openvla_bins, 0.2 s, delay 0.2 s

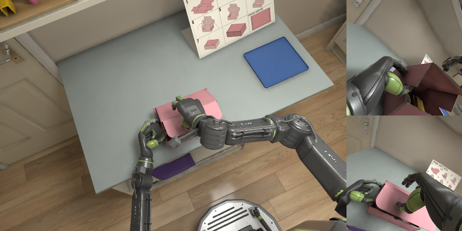R 26 5 879, -15 22 96, -36 -92 16, 56, tips 15 14 124, 24 84 126, 7 84 126, -10 40 66, -21 39 60. L -49 41 993, 72 -66 22, 69 69 -19, 36, tips 19 -20 125, 23 -70 125, 7 -73 125, -10 -40 64, -21 -39 57. Base. Camera 1867, -9 -38 -92

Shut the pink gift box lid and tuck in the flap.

127 127 136 145 122 129 174 128 128 128 128 128 128 128 128 128 128 128 128 128 128 128 128 128 128 128 128 128 90 128 130 129 128 128 128 128 128 128 128 127 128 128 127 128 128 128 128
